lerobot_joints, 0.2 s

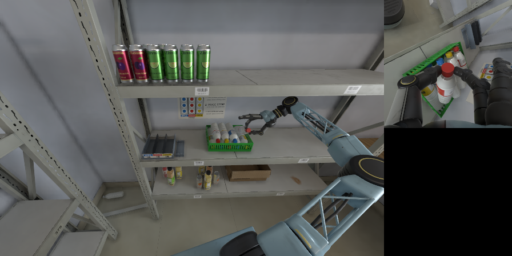R joints 86 74 92 75 -26 89 -57, 637 -399 1136, 21 73 -65, 56 46 69, 22, tips 0 -25 175, 30 107 170, 0 21 177, -30 95 176. Torso joints 480. Base. Head -15 34. Camera 26 179 1651, 80 -22 -56, -27 -96 0
{"j1.pos": 86.1, "j2.pos": 74.1, "j3.pos": 92.0, "j4.pos": 74.6, "j5.pos": -26.4, "j6.pos": 89.4, "j7.pos": -57.3, "grip.pos": 15, "thumb_x.pos": 0.0, "thumb_y.pos": -24.8, "thumb_z.pos": 174.7, "index_x.pos": 30.3, "index_y.pos": 107.4, "index_z.pos": 170.4, "middle_x.pos": 0.0, "middle_y.pos": 20.8, "middle_z.pos": 176.9, "ring_x.pos": -30.3, "ring_y.pos": 95.5, "ring_z.pos": 176.1, "t1.pos": 480.3, "forward.pos": 0.0, "left.pos": 0.0, "turn_left.pos": 0.0, "pan.pos": -15.5, "tilt.pos": 34.1}

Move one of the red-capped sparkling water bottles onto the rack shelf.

{"j1.pos": 85.9, "j2.pos": 75.3, "j3.pos": 92.4, "j4.pos": 72.1, "j5.pos": -21.6, "j6.pos": 91.6, "j7.pos": -50.5, "grip.pos": 5, "thumb_x.pos": 0.0, "thumb_y.pos": 3.4, "thumb_z.pos": 162.5, "index_x.pos": 30.3, "index_y.pos": 102.4, "index_z.pos": 173.4, "middle_x.pos": 0.0, "middle_y.pos": -21.6, "middle_z.pos": 154.0, "ring_x.pos": -30.3, "ring_y.pos": 94.7, "ring_z.pos": 176.5, "t1.pos": 480.4, "forward.pos": 0.0, "left.pos": 0.0, "turn_left.pos": 0.0, "pan.pos": -15.5, "tilt.pos": 34.1}
